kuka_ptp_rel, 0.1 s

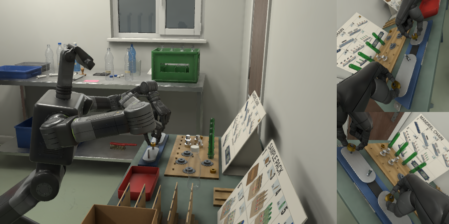R joints 115 21 -92 122 -114 89 -84, 436 0 912, 0 -1 -100, 100 9 0, 10, tips 16 29 124, 15 62 125, 6 45 63, -10 43 56, -22 42 51. L joints 74 55 -44 111 87 -80 -6, 489 199 913, 0 0 -100, -57 82 0, 8, tips 16 -31 124, 16 -64 125, 7 -45 63, -10 -43 56, -22 -41 51. Torso joints 177. Base. Camera 311 -1473 1475, 13 95 -27, 99 -13 1

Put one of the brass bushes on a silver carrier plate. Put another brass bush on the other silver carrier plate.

R: PTP_REL {A1 -0.18, A2 -0.17, A3 -0.19, A4 -0.02, A5 -0.28, A6 -0.06, A7 0.19}
R: GRIP(0.0)
L: PTP_REL {A1 -0.39, A2 0.19, A3 0.00, A4 0.07, A5 -0.10, A6 0.30, A7 -0.22}
L: GRIP(0.0)
